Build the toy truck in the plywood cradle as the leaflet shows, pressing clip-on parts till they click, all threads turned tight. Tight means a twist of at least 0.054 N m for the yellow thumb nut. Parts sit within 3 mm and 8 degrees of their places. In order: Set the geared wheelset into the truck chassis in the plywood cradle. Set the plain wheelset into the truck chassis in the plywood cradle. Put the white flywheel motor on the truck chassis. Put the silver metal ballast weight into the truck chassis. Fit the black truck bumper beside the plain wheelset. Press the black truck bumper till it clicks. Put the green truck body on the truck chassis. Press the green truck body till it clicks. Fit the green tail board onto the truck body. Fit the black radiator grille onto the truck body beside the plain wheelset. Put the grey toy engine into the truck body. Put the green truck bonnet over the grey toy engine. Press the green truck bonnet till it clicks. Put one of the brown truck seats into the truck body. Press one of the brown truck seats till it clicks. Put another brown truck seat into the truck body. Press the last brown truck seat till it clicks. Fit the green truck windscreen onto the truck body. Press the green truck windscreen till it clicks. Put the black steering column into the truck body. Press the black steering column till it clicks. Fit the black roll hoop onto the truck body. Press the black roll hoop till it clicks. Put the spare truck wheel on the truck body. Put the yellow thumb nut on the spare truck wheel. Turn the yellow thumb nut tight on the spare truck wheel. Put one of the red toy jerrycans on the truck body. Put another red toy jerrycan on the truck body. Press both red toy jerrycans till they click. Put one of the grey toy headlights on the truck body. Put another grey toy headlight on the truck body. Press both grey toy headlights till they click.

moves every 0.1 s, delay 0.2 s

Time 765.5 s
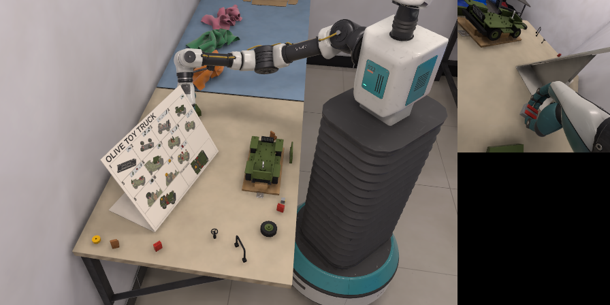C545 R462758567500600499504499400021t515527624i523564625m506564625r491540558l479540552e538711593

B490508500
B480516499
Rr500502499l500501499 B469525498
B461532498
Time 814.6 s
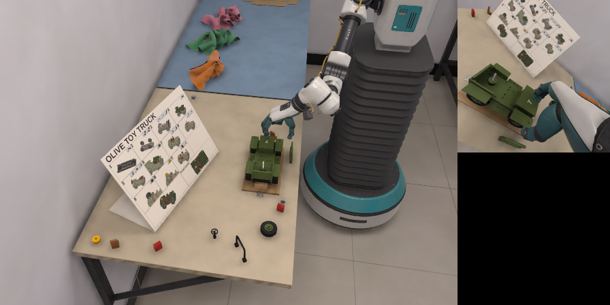C545 R543743519500600500402500519064t515507624i523586625m506586625r490541566l479539559e603723581

Ri500501500
Rt500498500i499503501m500495499
Rt500492501i497510501m499478490
Rt500487500i494514500m499464472
Rt500486499i494512499m500466460
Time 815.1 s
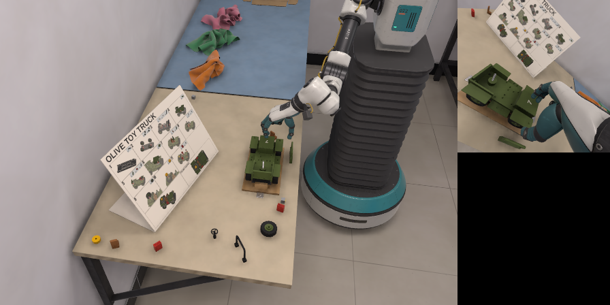C545 R543743519500600500402500519065t515506625i523589626m506583624r490541566l479539559e603723581

Rt500489498i495509498m501482463
Ri498504498m501494482
Ri499503499m501499492
Rm500500496
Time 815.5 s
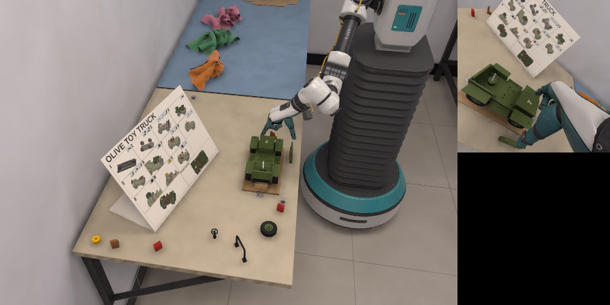C545 R543743519500600500402500519070t515489623i516604624m506544578r490541566l479539559e603723581

hold
R501498502500499500500t500509501i499488502
R501498506500495500500t500511501
R501498511500491500500t500514501i500487501
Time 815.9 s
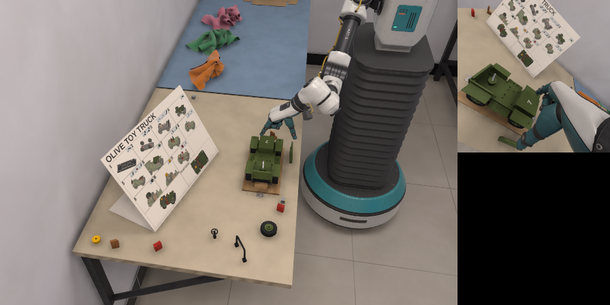C545 R543743519500600500402500519068t515491624i515602625m506544574r490541566l479539559e603723582

R500498516499486500500t500512500i500489500
R500498519500483500500t500512500i500489500
R500498521500482500500t500512500i500490500
R500498521500481500500t500512500i500489500
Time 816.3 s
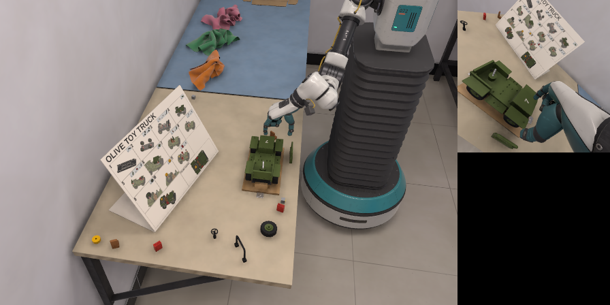C545 R543743525500600500400500501042t515507624i515585626m506544574r490541566l479539559e600729590

R499498521500481500500t500510500i500489500
R499498521500481500500t500509500i500487500
R500498521500481500500t500509500i500494500
R500498521500481500500t500505500i500494500
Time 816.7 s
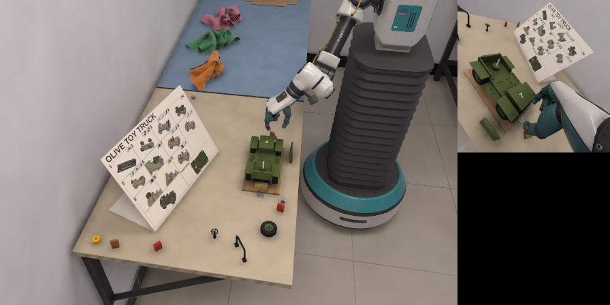C545 R542743533500600500403500475022t515521625i515571626m506544574r490541566l479539559e593735604

R500498521500481500500t501508498i502488497m500500499l500500499
R499498521499481500500t500502500i500497500m500499500l501500500
R499498522500481500500t501510497i501490497m500500499r500500499l500500499
R500503520500482499500t500499501i499504501m500500501r500500501l500500501
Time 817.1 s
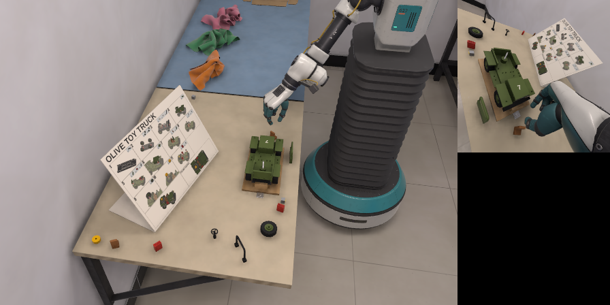C545 R542743540499600500412499453009t516528624i516561624m506544574r490541566l479539559e585735617

R502518516500486499500t499498501
R502529510500490499500r500500501
R501531505
R500523501
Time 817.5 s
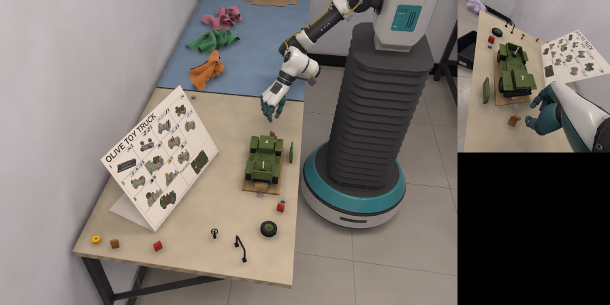C545 R542747548500600500424500435010t515529624i516564625m506544575r490541566l479539560e571727638

R501512500
hold
hold
R501498500
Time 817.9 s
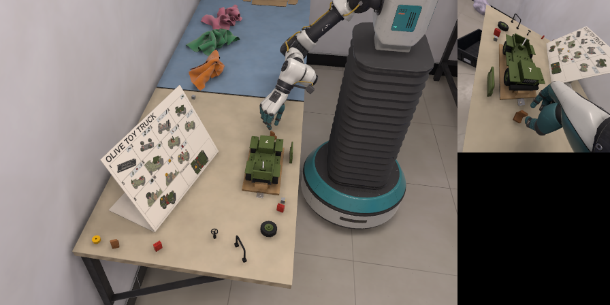C545 R542756548500600500426500433011t515528625i515565625m506544575r490541566l479539560e574729642

hold
R501501499
R501509498499499500500
R501516497499498500500
R501519498
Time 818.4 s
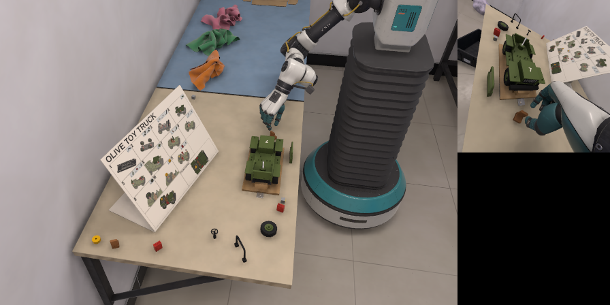C545 R542757548500600500426500432011t515528625i515565625m506544575r490541566l479539560e575730642

R501517499
R501516501
R501513501
hold
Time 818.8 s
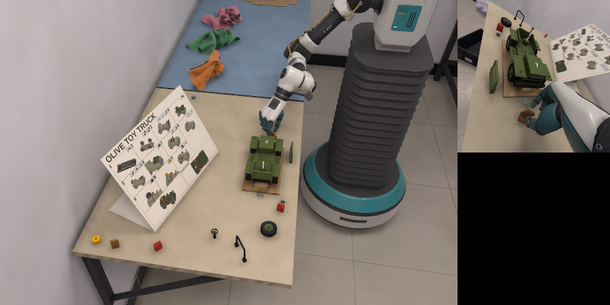C545 R542765547500600499427500431011t515528625i515565625m506544575r490541566l479539560e579734642

R501500500
hold
Rt500506500i500495500
hold
Rt500506500i500495500
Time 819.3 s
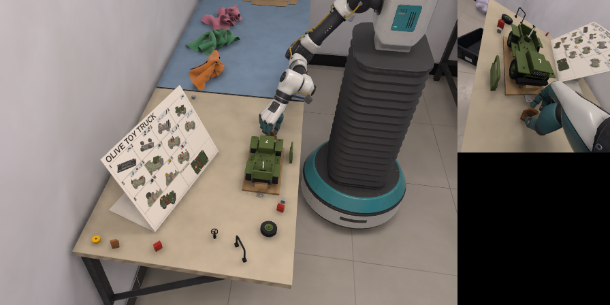C545 R542767548500600499427500431011t515528625i515564625m506544575r490541566l479539560e580735642

Rt500505500i500495500
Rt500505500i501495500
Rt500505500i501494500
Rt500502500
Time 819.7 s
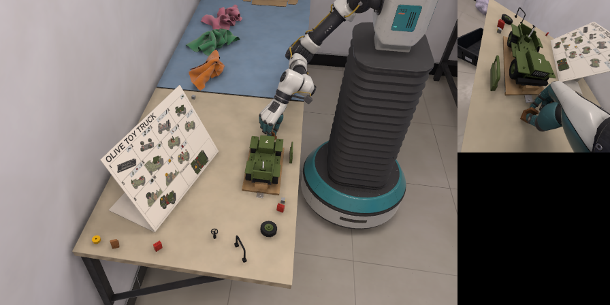C545 R542767548500600499427500431000t515536625i516558626m506544575r490541566l479539560e580735642

Rt501505498i501495498m500500499r500500499l500500499
R501499500t501510496i501491496m500500497r500500497l500500497
Rt502513495i502489495l501500497
R501494500t501512496m500500497r500500497
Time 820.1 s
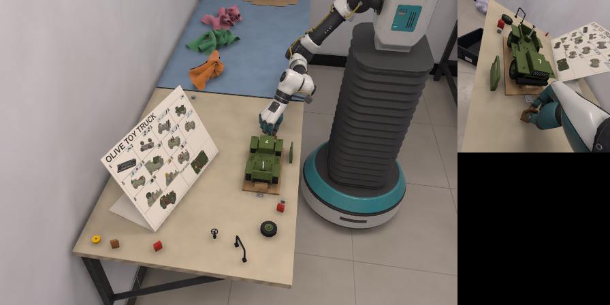C545 R542767548500600499427500431000t515537625i516555626m506544574r490541566l478539559e580734642

R501484500m500500497r500500497l501501497
R501474500m500500497
R501470500m500500497r500500497l500500498
R501475500m500500497r500500497l500500498
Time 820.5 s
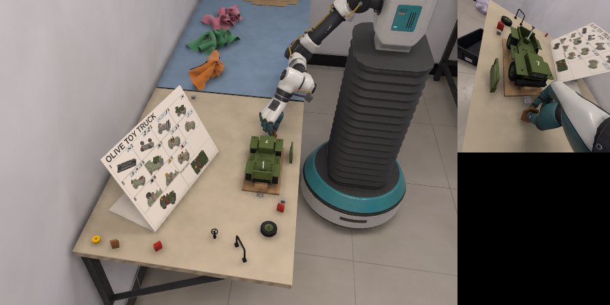C545 R542762547500600499427499431000t515538624i517555625m506544569r490541561l479540555e577732642

R501485500
Rt502512496m500500497r500501497l500501498
hold
Rm500500497l500501498
